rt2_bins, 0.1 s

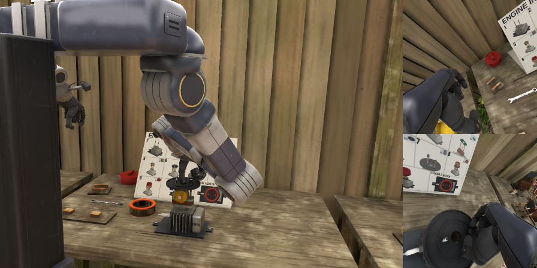R 463 -64 168, -1 -1 -100, 89 -46 0, 10, tips 18 29 106, 17 65 107, 6 43 73, -10 39 64, -22 39 59. L 433 427 312, 0 0 -100, -94 -34 0, 33, tips 15 -14 109, 15 -80 110, 6 -43 74, -10 -41 66, -22 -40 59. Base. Camera -460 -523 533, 89 41 -18, 43 -90 3

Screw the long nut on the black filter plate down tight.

0 128 128 130 129 127 165 229 128 128 128 128 128 128 128 128 128 128 128 128 128 128 128 128 128 128 128 128 128 167 128 128 128 128 128 128 128 128 128 128 128 128 128 128 128 128 128 128
